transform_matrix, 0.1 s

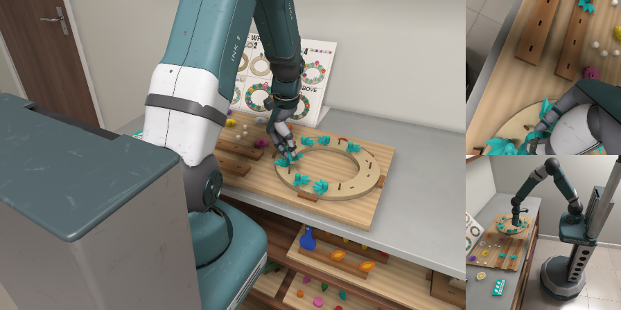R 501 24 100, -14 -55 -82, 35 75 -56, 3, tips 15 34 125, 16 59 126, 7 45 65. Base. Camera -195 -259 595, 69 46 -56, 54 -84 -3
matrix: -0.927 0.348 -0.138 0.501 0.363 0.750 -0.552 0.024 -0.089 -0.562 -0.822 0.100; gripper: 0.003; thumb: 0.015 0.034 0.125; index: 0.016 0.059 0.126; middle: 0.007 0.045 0.065
base: 0.000 0.000 0.000

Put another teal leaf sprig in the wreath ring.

matrix: -0.974 0.193 -0.119 0.514 0.226 0.777 -0.587 -0.046 -0.021 -0.599 -0.801 0.099; gripper: 0.000; thumb: 0.016 0.042 0.122; index: 0.017 0.052 0.124; middle: 0.007 0.044 0.065
base: 0.000 0.000 0.001
